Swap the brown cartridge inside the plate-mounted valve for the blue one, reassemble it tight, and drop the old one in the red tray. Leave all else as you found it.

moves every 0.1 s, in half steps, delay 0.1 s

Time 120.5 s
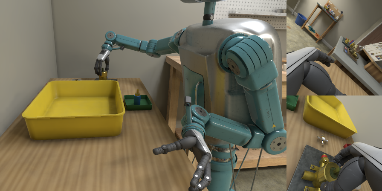C518 R445580577500600500462500408045t517516625i522576625m504576626e522543590 L524580356422513439438483576096t515512623i521394624m504394625e613590415

R501496503501432498500
hold
hold
R502502504502500497500
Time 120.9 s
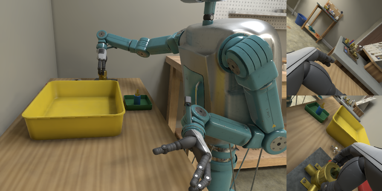C518 R445579577499600499501499400045t516516625i522576625m504576626e506541580 L524580356422513439438483576096t515512623i521394624m504394625e613590415

hold
hold
hold
hold
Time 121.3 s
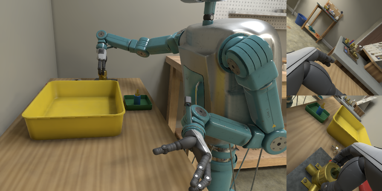C518 R445579577500600500501500400045t515516625i522576625m504576626e506541579 L524580356422513439438483576096t515512623i521394624m504394625e613590415

R503502502
hold
hold
hold
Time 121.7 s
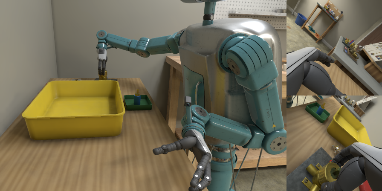C518 R445580577500600500501500400045t515516625i522576625m504577626e506541579 L524580356422513439438483576096t515512623i521394624m504394625e613590415

R502476501
R502452501
R500434500e497464505
R501434498e498462506
R515450496e518480517
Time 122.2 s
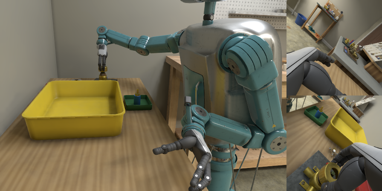C518 R445571578500600500501500400045t515516625i522576625m504577626e506537580 L524580356422513439438483576096t515512623i521394624m504394625e613590415

R534478489499500502500e545500537
R556516482501500503500e580510556
R572546476e602502563
R577562472
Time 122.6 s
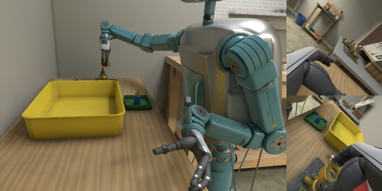C518 R452566576499600501501501400045t515516625i522576625m504577626e515536587 L524580356422513439438483576096t515512623i521394624m504394625e613590415

R578568470499500502500
R575572471
R573572474
R557570480499500502500
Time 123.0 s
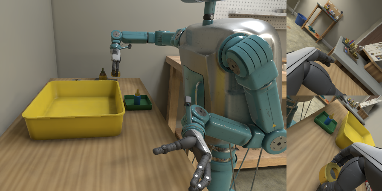C518 R468580570498600502501502400045t515516625i522576625m504577626e534525598 L524580356422513439438483577096t515512623i521394624m504394625e613590415

R539564488
R521550494t503527493i498483496m501489496
R508532498
R501516498
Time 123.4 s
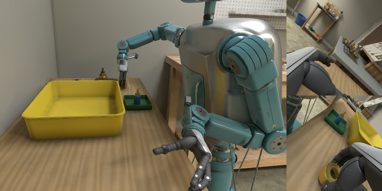C518 R477593567498600502501502400045t515516625i521576625m504576626e538517598 L524580356422513439438483576096t515512623i521394624m504394625e613590415

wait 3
Rt501514498i500492499m500495499
R500502500t500500501i500499500m500499500
R500500500t500499500i500501500m500501500
Rt500499500i500502500m500502500
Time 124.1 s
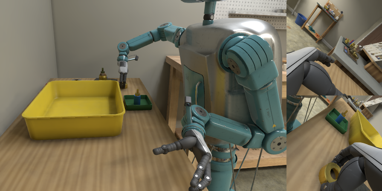C518 R477595566497600501500501400047t516514624i521576625m504576625e538518598 L524580356422513439438483576096t515512623i521394624m504394625e613590415

R501498503t500500499i500503500m500503500
R499492502t500498500i500503500m500503500
R500472500t500495500i500506500m500506500
R497450501500502500500t500496500
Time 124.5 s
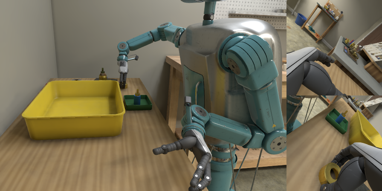C518 R477594566498600501501501400052t516512624i521579625m504579625e538518598 L524580356422513439438483576096t515512623i521394624m504394625e613590415

R481438507500508500500
R459440514498516499500t499500500
R432446522498526499500
R413448529499534497500
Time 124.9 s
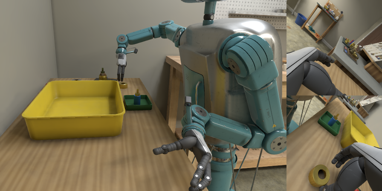C518 R473583568498600501495501400060t516508624i521584625m504584625e539515598 L524580356422513439438483576096t515512623i521394624m504394625e613590415

R406450533499536497500
R407452534498538499500e429584469
R418458529498534499500e430546465
R435464522501526498500
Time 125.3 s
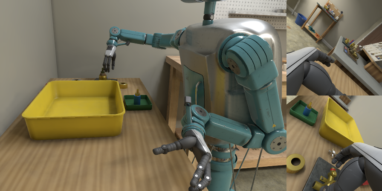C518 R454572574500600500470500405060t515509624i521584625m504584625e528534595 L524580356422513439438483576096t515512623i521394624m504394625e613590415

R461480512503514499500
hold
hold
hold
